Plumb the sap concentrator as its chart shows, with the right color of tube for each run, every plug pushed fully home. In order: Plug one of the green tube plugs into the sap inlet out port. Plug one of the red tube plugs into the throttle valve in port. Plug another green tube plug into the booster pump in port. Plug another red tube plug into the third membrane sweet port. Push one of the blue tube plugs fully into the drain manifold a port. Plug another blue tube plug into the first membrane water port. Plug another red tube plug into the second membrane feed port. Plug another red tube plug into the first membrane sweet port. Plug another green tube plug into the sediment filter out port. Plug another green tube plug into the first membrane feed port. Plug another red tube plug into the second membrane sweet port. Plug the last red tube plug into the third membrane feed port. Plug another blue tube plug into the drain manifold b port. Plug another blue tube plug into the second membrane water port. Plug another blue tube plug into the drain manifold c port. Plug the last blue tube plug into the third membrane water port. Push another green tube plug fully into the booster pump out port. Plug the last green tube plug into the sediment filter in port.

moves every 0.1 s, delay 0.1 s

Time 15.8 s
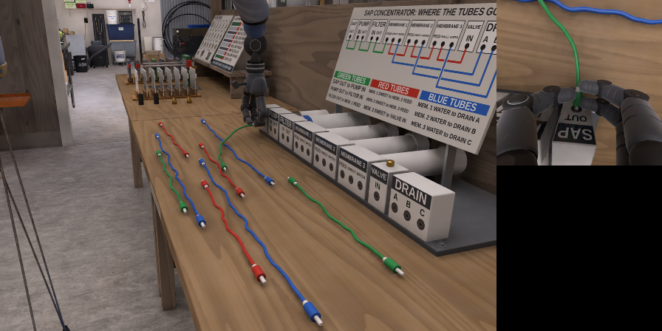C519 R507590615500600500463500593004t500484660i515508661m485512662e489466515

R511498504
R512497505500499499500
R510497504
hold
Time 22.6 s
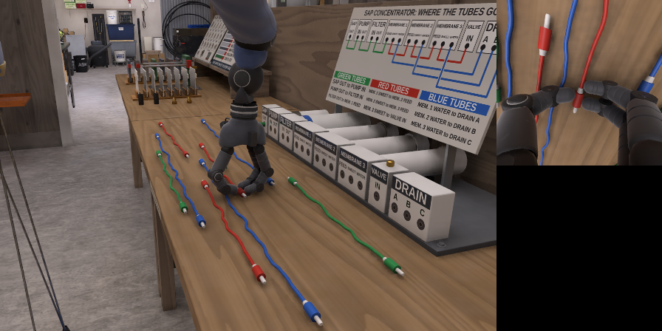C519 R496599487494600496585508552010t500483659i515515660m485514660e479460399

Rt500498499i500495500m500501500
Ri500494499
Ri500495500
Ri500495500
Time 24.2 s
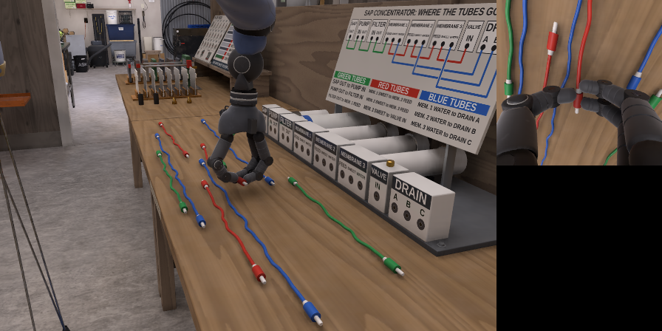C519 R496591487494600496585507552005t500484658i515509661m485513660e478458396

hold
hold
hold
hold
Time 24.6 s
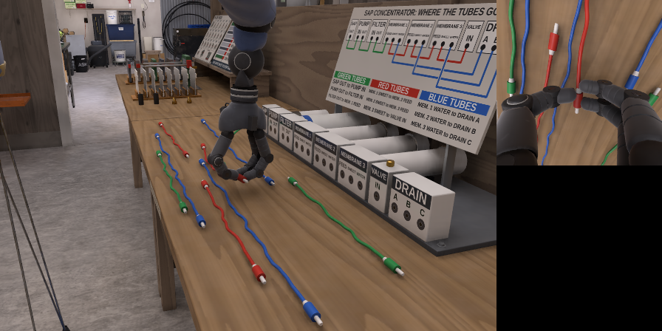C519 R496591487494600496585508552005t500484658i515509661m485513660e478458396

hold
R505493495501499499500
R514486490502497497500
R524481482503494497500
R534479475503492497500
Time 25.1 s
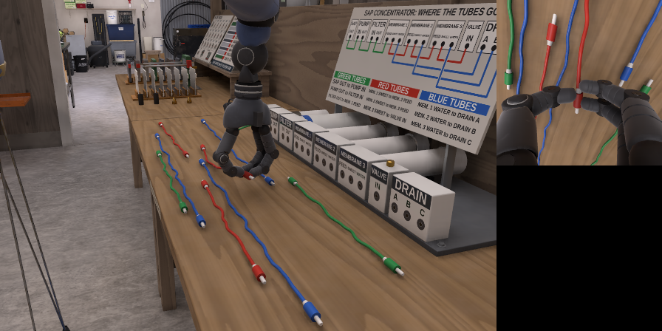C519 R502586482497600498583504556005t500484658i515509661m485513660e474456390

R541484472502490497500e487494481
R543490471501487498500t500513493i500487493m500488494e491494491
R544495472500485499500t500514492i500486492m500487494e497498495
R543498472500483499500t500516491i500485491m500486493e499499498
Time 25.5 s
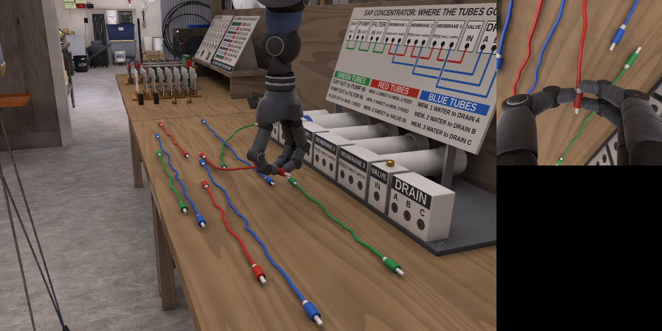C519 R522581470499600501570500571004t500484658i515509661m485513660e470454384

R539499474500478499500m500486492
R535499477500473499500i500485491
R529499481499469499500
R524499485499466499500
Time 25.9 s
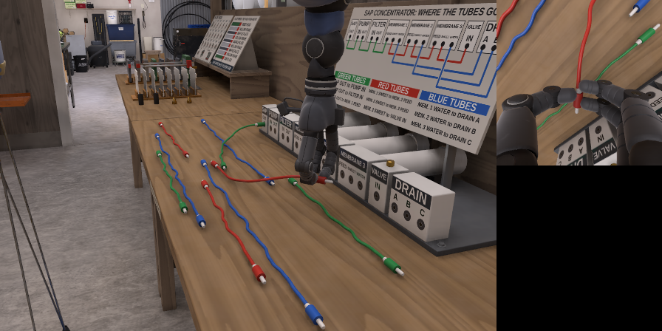C519 R538582459499600501537500593004t500484658i515509661m485513660e470454385

R521500488500464499500e506497509
R520502490500464499500e507497510
R521510493500467499500e511501516
R520518498500472500500e515504522
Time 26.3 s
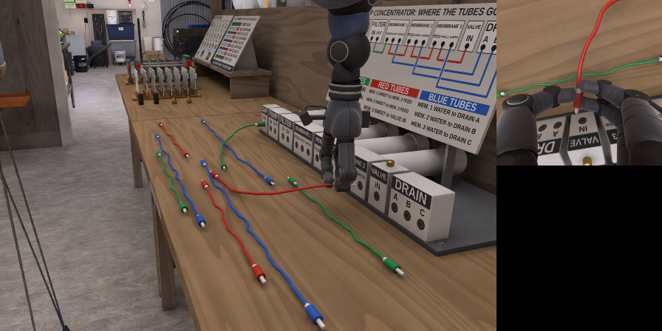C519 R548585454499600501485499599004t500484658i515509661m485513660e473453390

R515518501499481500500
R509514503499489499500
R503506502500495499500
Rt500515491
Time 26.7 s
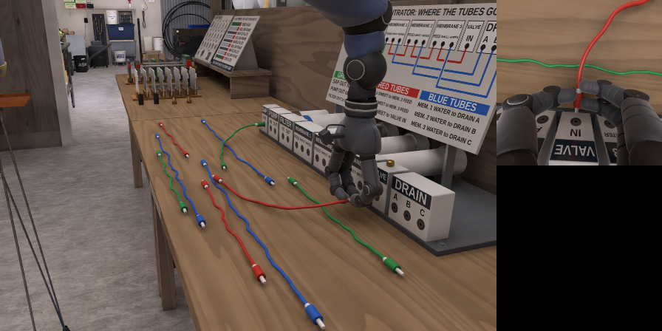C519 R553592455498600500465500594004t500484658i515509661m485513660e477454396

Rt500513492i500487492m500488493
Rt500512494i500488494m500489495
Ri500488493
hold
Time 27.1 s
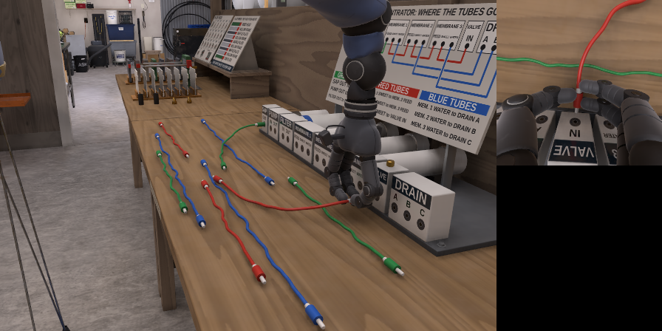C519 R553591455499600500465500594004t500484658i515509662m485513661e477454396

R499498500
hold
R503497501500499499500
R509496502
R510496503500499500500
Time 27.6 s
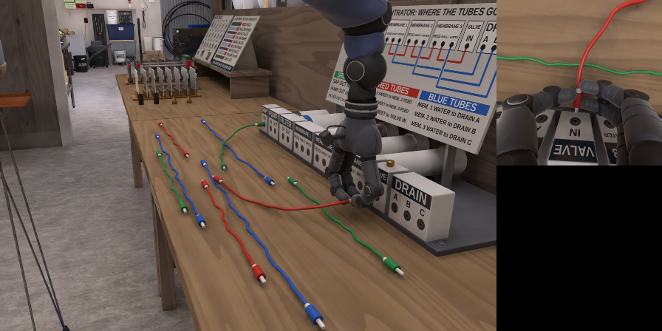C519 R555591455499600500464500593004t500484658i515509662m485513661e478454397

R507497503
R505498502
R505498502
R506498503500499499500i500487492m500488493
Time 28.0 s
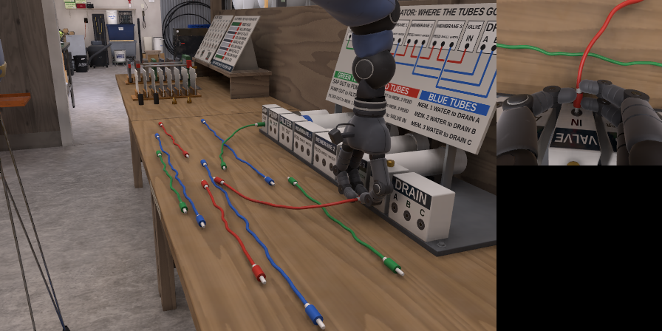C519 R558591456499600500464500593004t500484658i515509662m485513661e480454400

R508498503t500514492i500486492m500487493
R510498503500499499500t500516491i500484491m500486492
R511498504500499498500t500517490i500484490m500485491
R511497504
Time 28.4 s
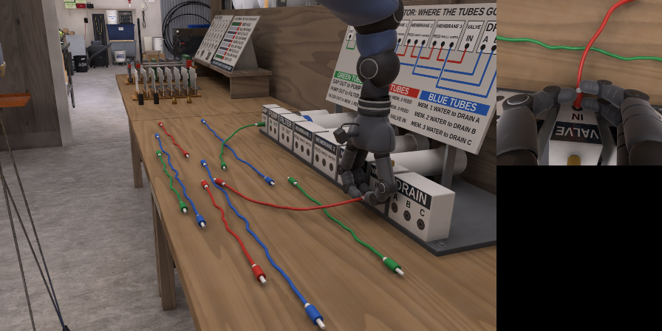C519 R561591457500600500462500593004t500485658i515509662m485513661e481454402

R508498503i500483490
R506498502m500484491
R503498502
R500499501500500500500
